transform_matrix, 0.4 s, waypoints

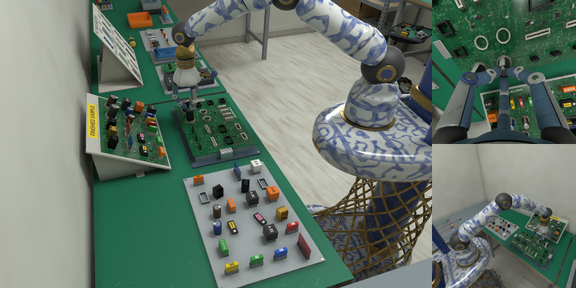R 600 -207 90, 1 0 -100, 60 80 0, 13, tips 0 -14 147, 12 7 147, -13 8 147. Base. Camera 632 792 697, -10 -78 -62, -99 14 -2
matrix: -0.799 0.602 0.005 0.600 0.602 0.799 0.002 -0.207 -0.003 0.004 -1.000 0.090; gripper: 0.013; thumb: 0.000 -0.014 0.147; index: 0.012 0.007 0.147; middle: -0.013 0.008 0.147
base: 0.000 0.000 0.000

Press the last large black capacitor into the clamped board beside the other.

matrix: -0.799 0.601 0.005 0.599 0.601 0.799 0.002 -0.207 -0.003 0.005 -1.000 0.088; gripper: 0.000; thumb: 0.000 -0.004 0.147; index: 0.004 0.002 0.147; middle: -0.005 0.003 0.147
